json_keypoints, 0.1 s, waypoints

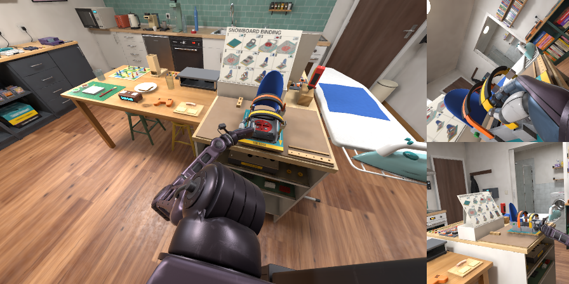R 15 -623 120, -11 -98 14, -99 11 1, 0, tips 13 32 105, 21 44 105, 7 43 105, -9 36 47, -18 35 43. Base. Head -78 46. Camera 66 -82 512, 14 -68 -72, -98 -20 0
{"arm": {"points": [27.5, -504.6, 103.2, 24.5, -623.8, 119.6, 4.6, -621.6, 119.9], "thumb": [13.5, 32.3, 104.5], "index": [21.2, 44.4, 105.2], "middle": [6.7, 43.5, 104.8], "ring": [-8.9, 36.1, 47.0], "little": [-18.4, 34.7, 42.5]}, "base": [0.0, 0.0, 0.000], "head": [-1.365, 0.804]}

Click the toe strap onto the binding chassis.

{"arm": {"points": [26.7, -505.0, 101.3, 23.5, -624.3, 117.5, 3.0, -621.9, 118.1], "thumb": [14.1, 57.3, 92.5], "index": [17.5, 34.4, 101.6], "middle": [3.8, 31.6, 97.9], "ring": [-9.1, 36.4, 46.9], "little": [-18.1, 34.7, 42.5]}, "base": [-0.1, 0.0, 0.000], "head": [-1.358, 0.805]}
